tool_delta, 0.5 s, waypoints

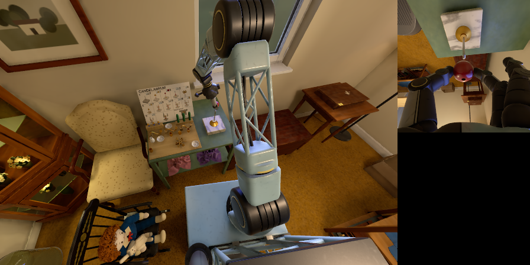R 119 697 749, 36 93 6, -10 -3 99, 38, tips 0 -33 175, 30 95 176, 0 29 178, -30 105 172. Base. Head -7 54. Camera 1741, 0 81 58, 100 0 0

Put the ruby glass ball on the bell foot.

R499501509500499500486t500517495i500500500m500476492r500504497 E501499
